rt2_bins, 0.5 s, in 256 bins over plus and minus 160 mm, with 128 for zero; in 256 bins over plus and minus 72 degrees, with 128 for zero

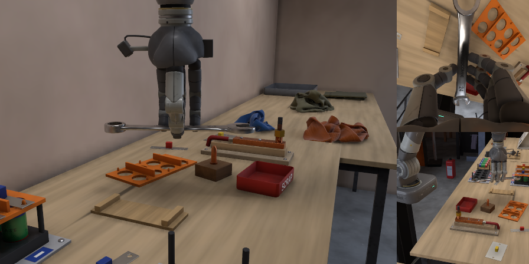R 541 188 145, 1 -6 -100, 50 -86 6, 19, tips 0 -23 175, 30 19 178, 0 19 178, -30 19 178. Camera 158 736 286, 51 -83 -23, -85 -53 1

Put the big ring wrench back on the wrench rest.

0 133 194 106 128 129 100 248 128 128 128 128 128 128 128 128 128 128 128 128
